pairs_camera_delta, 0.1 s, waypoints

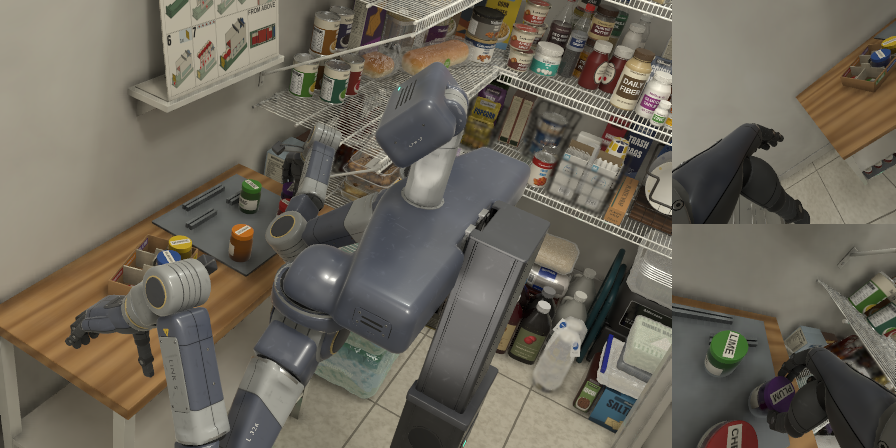R -116 -98 1870, -18 81 56, -33 -58 74, 48, tips 15 15 124, 24 77 125, 7 78 125, -10 40 66, -21 39 59. L -335 197 1092, -18 81 56, 85 41 -32, 96, tips 15 12 123, 21 -106 124, 4 -106 125, -13 -107 122, -28 -104 102. Base. Camera 1070, 18 -81 -56

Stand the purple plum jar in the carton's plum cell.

R: position x=+0 y=-1 z=+0 grip=-17 thumb thumb_x=+1 thumb_y=+15 thumb_z=-2 index index_x=-1 index_y=-7 index_z=-1 middle middle_x=+0 middle_y=-7 middle_z=-2 ring ring_x=+0 ring_y=+0 ring_z=-2 little little_x=+0 little_y=+0 little_z=-2 | L: position x=+0 y=+0 z=+0 rotation rx=+0.0 ry=+0.0 rz=+0.1 | base forward=+0 left=+0 turn_left=+0.0
